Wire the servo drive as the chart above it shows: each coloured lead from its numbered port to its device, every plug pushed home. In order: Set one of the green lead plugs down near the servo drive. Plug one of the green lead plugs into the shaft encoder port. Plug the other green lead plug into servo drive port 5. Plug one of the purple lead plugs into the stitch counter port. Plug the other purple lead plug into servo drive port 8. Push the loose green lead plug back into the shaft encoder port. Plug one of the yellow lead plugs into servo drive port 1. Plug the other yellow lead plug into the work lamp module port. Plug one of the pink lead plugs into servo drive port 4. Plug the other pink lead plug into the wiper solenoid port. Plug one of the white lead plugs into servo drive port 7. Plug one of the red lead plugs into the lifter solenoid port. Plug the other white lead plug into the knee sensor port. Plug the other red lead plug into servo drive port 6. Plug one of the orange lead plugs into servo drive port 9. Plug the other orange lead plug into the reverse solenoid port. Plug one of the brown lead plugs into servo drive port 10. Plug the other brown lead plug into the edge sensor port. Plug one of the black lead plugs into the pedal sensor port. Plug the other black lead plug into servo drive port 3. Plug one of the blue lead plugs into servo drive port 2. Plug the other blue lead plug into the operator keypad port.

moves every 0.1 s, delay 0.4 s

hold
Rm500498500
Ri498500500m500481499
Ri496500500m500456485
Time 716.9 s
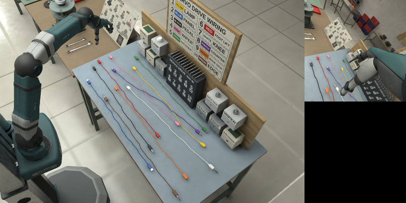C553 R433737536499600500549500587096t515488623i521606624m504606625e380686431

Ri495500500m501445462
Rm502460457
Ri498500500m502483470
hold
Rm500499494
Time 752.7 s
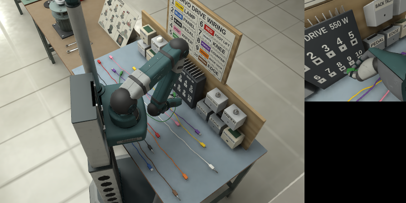C553 R535815488510551586597514481003t516533624i516559625m507545563e531707473

R530505437500522500500
R527505436501522500500
R525504436501522500500
R525504435500521501500
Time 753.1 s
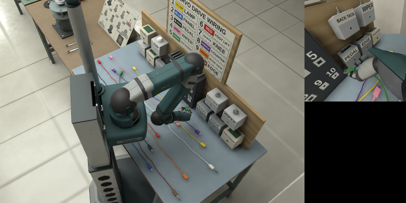C553 R551816464536550579586515452003t516533624i516559625m507545563e545711452

R526505436500520500500
R531507441501518500500
R537510450501515500500
R542512466500509500500
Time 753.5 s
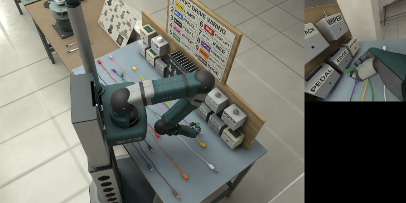C553 R562818437558550565567516428003t516533624i516559625m507545563e552711427

R542512481
R534510492
R524508497500500501500
R512504499
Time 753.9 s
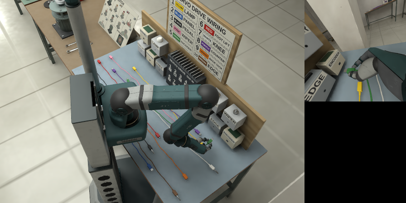C553 R581822416570548552551517416003t516533624i516559625m507545563e552710411

Rt500514496i502487496
R500500499t500512496i502489496
Rt499507498i501493498
hold
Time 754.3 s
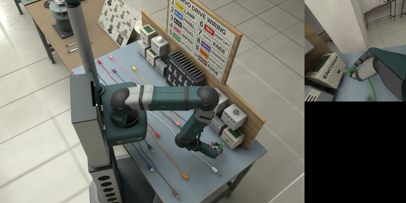C553 R589825416570549552551517416003t516533624i516559625m507545563e552710410

hold
Rt500508498
hold
hold
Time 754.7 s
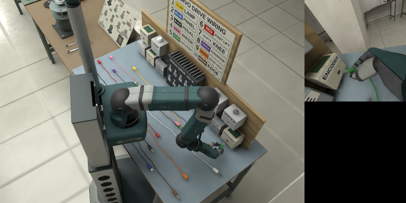C553 R589825415570549552551517416004t515533625i516560625m507545563e552710410

hold
hold
hold
hold
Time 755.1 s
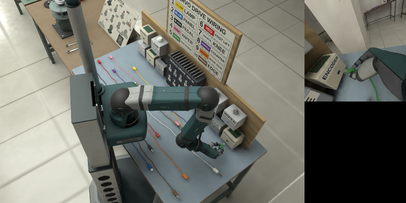C553 R589825415570549552551517416005t515533625i516560625m507545563e552710410

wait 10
Rt501512496i502489496m500500501
Rt501515495i502487495
hold
Rt501515495i502487496m500500499
hold
hold
hold
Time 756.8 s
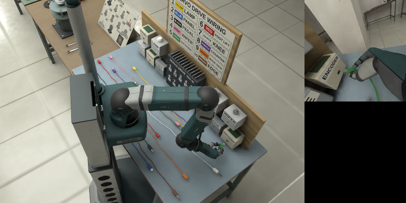C553 R589825415570549552551517416004t515533624i516559625m507545564e552710410

hold
hold
hold
R499500498 B500500501
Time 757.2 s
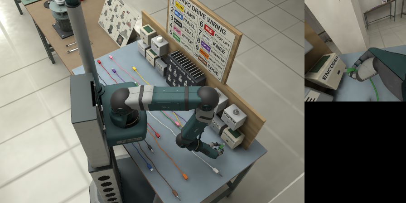C553 R589825415570549552551517416003t515534624i516560626m507545563e552710410

R499500496500501500500 B501500505
R498500495500501500500 B502500511
R498500496500501500500 B503500515
R498500495500501500500 B503500515
R498500494500501500500 B502500511
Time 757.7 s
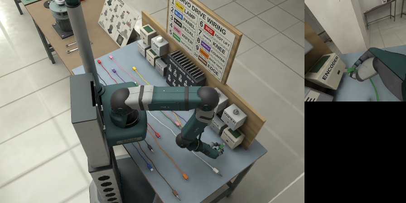C553 R589825415570549552551517415003t515534624i516560626m507545563e552710410

R499500493500502500500 B501500506
R499500491500502500500
R500500492
R500500494500501500500
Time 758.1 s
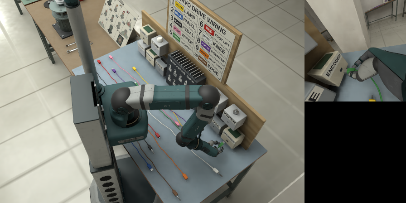C553 R589825419569549553552517417003t515534624i516560626m507545563e553711413

hold
hold
hold
hold
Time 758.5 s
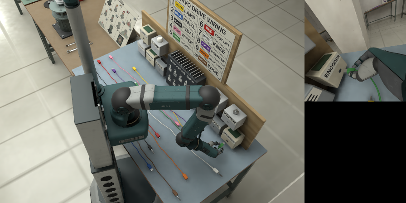C553 R589825416570549552551517416003t515534624i516560626m507545563e553711411

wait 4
R500500500495497499500
R501500500490495498500t500512497i502487496
R501500500493496499500t500511497i502489496
Rt500510497i502490497
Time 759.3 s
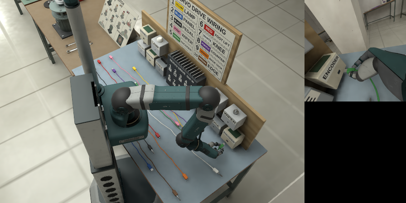C553 R589825416570550552551516415003t515534624i516560626m507545563e553711411

hold
R499500500500500500500t500510497i501492497
Rt500509497
hold
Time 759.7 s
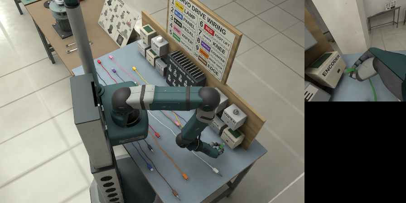C553 R589826416568553550555509417004t515533625i516559625m507545563e553711411

Ri501492498
Rt500509498
hold
Rt500508498m500500501
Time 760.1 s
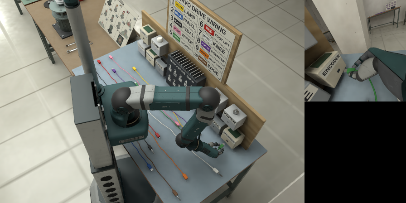C553 R589826416568553550555509417004t515533624i516559625m507545563e553711411

hold
hold
hold
hold
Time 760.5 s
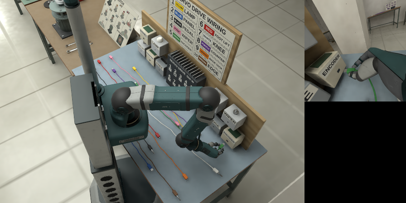C553 R589826416568553550555509417004t515533625i516560626m507545563e553711411

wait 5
R504499502499499501500
R508498504499498503500
R509499505500498503500
R509499505500498502500
R508499505
R507500505
R506500504500499500500
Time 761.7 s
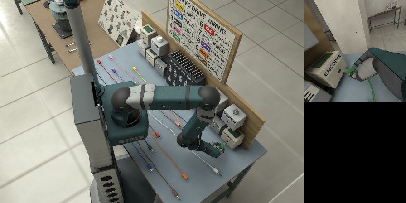C553 R592825417566555551556510418004t515533625i516560626m507545563e552709412

R505500503
R504500502t502510497i501491497
Rt504511497i502489497
Rt503513496i502488496
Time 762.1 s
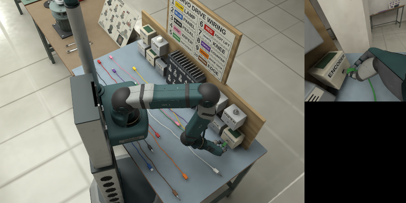C553 R595825419564556552557510419004t514533624i516560626m507545563e552708413

Rt503514495i502486495m500500499
Rt504516495i503485494
Ri503484494
hold
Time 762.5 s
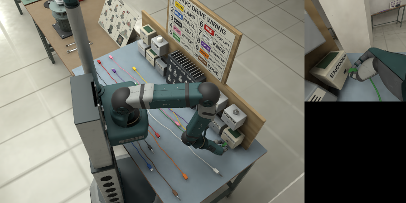C553 R595825419564556553558510419003t514534624i516560626m507545563e552708413

Ri502486495
R500500500
R496500497
R491500494500501500500
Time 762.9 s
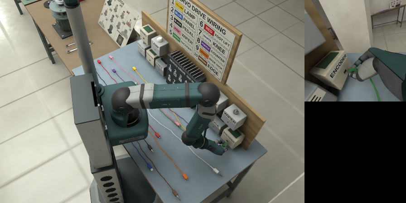C553 R595825419564556553558510419002t514535624i516558625m507545562e552708414

R488500492500502500500t503511497i501490497
R488500492500502500500t502507498i500493498
R493500495
Rm500500501
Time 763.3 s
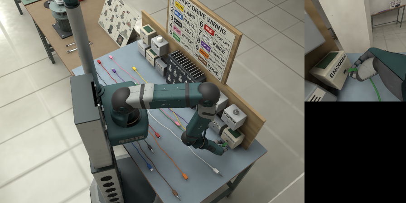C553 R594825418565556552557510418002t515534624i517559625m507545562e552708413

hold
R500500500
hold
hold
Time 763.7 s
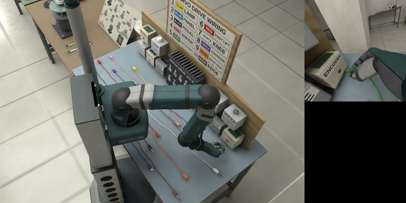C553 R591825416566556550555510417004t516533624i516560626m507545562e552708411

hold
R501499504497498495500
R502499508495496490500
R504499509495496490500t501508498i501491497
R505499509496496493500
R506499507i501492498
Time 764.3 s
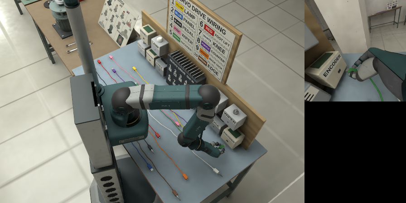C553 R591825416567555550557507418004t516533624i516560626m507545563e553710411

R507500505500499499500
R507500504500499500500
R505500503500499500500
R503499502
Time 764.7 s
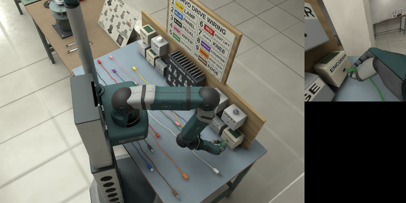C553 R593825420569551551561496421004t516533624i516560626m507545563e554715414

Rt502509498i502490497
Rt502511497i502489496
Rt502512496i502487495
Rt502514496i502486495
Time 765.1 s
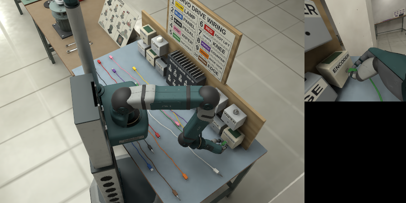C553 R595824421569551552562496421004t515533624i515560626m507545563e554714415

Rt503516495i503485495m500500499
Rt503520493i503481493
Rt504528488i505473487
Rt504529487i505472486
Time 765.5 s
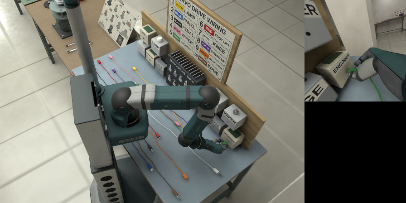C553 R595824421569551552562496422003t515534624i516559625m507545563e554714415

Ri506471486
R501501501
R502501503
R504500504500499500500
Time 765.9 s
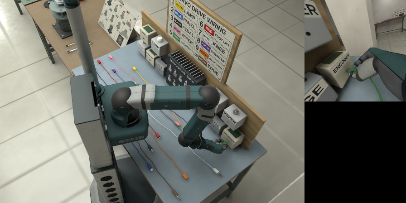C553 R595824421569551552562496422002t515535624i516559625m507545562e554714415

R505500505
R505500505501499500500
R506501505
R508501507500499500500
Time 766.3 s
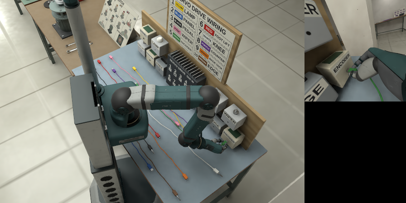C553 R595825422569551552562496422002t515535624i516559625m507545562e554714415

R509501508500498500500
R509501508
R509501507
R511501508
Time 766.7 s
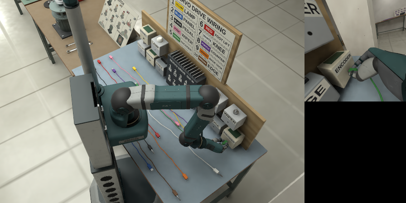C553 R597824423568550553563497422002t515536624i516560626m507545562e554714416

hold
hold
hold
R504501503t503514495i503484494
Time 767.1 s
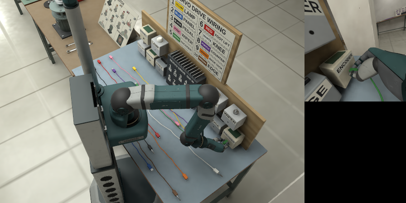C553 R597824424568551554563497423001t513536623i515561626m507545562e554714416

R500500500500500499500t501500500i500499500
R499500500t500498500i500502500
R498499499500500500500t500496500i500503500
R493496495500501500500t500492500i500506499m500500502
R486492489500503500500t501493500m500499507
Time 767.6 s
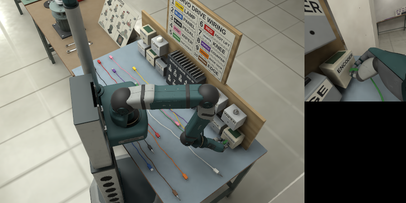C553 R597824423568550553563497422002t514536623i515561626m507545562e554714416

R479488484500504500500t501495501i500503500m500499505
R476486482500505500500m499500506
R473482480501506500500i500499500m499500505
R470479476501508501500t501500500m500500505
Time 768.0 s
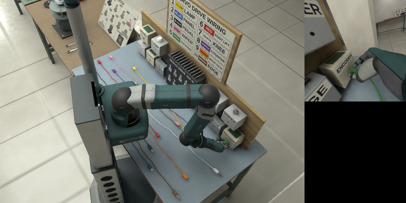C553 R594823421569550552561497421012t514528624i515567625m507544565e553713414

R471477464501511501500
R475477454502514502500m500500502
R479479454502514502500
R482482459502513501500
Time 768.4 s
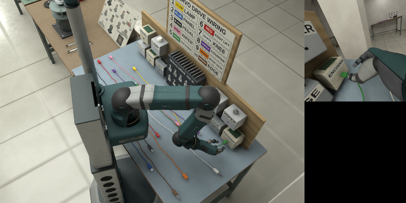C553 R582815412573551545554498416015t514526624i515568625m506543572e551707407

R487487469501510500500
R493492478501507500500
R497496488
hold
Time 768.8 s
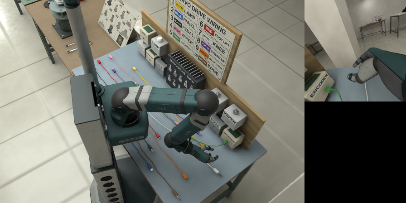C553 R573807395579552533538501408014t515526624i515568625m506543574e545697393

hold
hold
hold
hold
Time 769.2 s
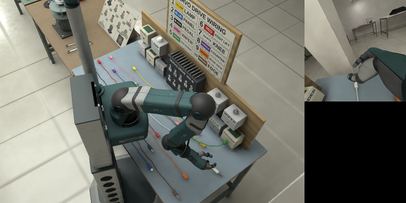C553 R571803387581551527530502405014t515526624i515568625m506543574e542694389

R500500499
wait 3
B498500505
B492500518
B484499536
R498499501 B476499551
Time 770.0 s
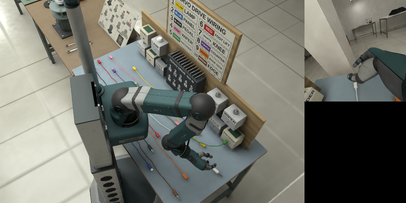C553 R571803386582551527530502405014t515526624i515568625m506543574e542694389

B472499559
B471498562
B474499558
B479499544
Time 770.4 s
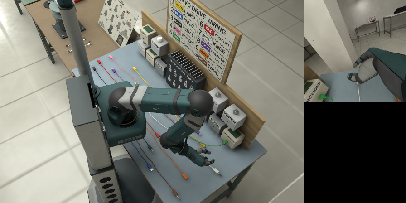C553 R566803398578551537541502409014t515526624i515568625m506543574e538694396

B487499528
hold
R501501499
hold
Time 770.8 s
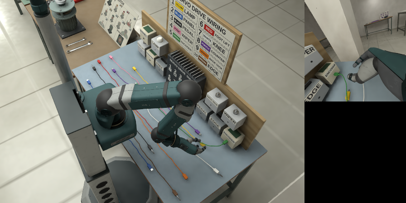C553 R558803411572551547554502416014t515526624i515568625m506543574e530694406

R500500500
hold
hold
R496503510500497500500
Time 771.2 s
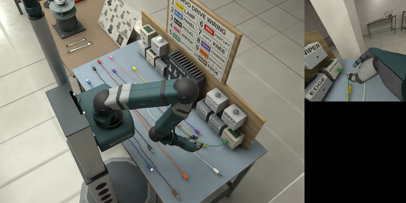C553 R557804413571551548555502417014t515526624i515568625m506543574e529694407

R491506522500494500500
R486509537500490501500
R483512549501487501500
R480514557501484501500
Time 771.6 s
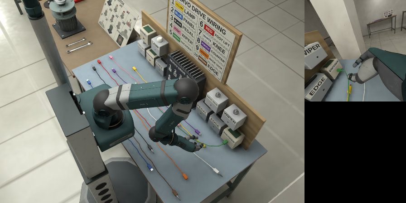C553 R557804414570551550557502418014t515526624i515568625m506543574e529695408

R477513561500482500500
R473511562500481500500
R471509562501480501500
R468507561501480501500
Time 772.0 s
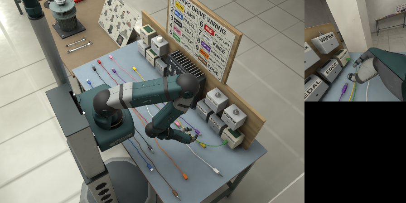C553 R548810437557552564573504432014t515526624i515568625m506543574e532703423

R466504560500479501500
R463502559500479501500
R460501557500479501500
R456501555500479501500
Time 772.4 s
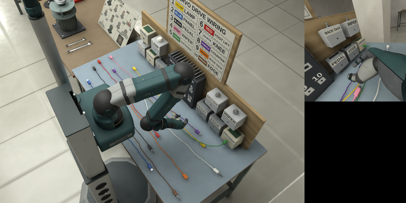C553 R536813460538552576588504453014t515526624i515568625m506543574e528709447

R453501552500479501500
R450502549500479501500
R448504548500479501500
R448505547500479501500
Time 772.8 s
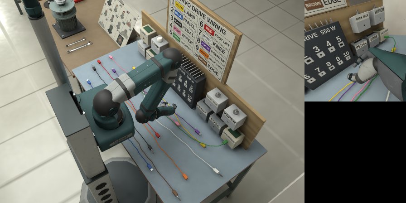C553 R516814487509553585599506486014t515526624i515568625m506543574e515709470

R449507546500480501500
R456515542500483501500
R466523535500487501500
R478523524500492501500
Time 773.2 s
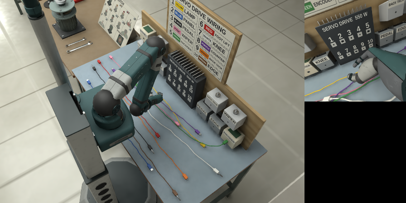C553 R497816505486553584599507512014t515526624i515568625m506543574e496709487

R488519515500495500500
R495511507
hold
R500500500
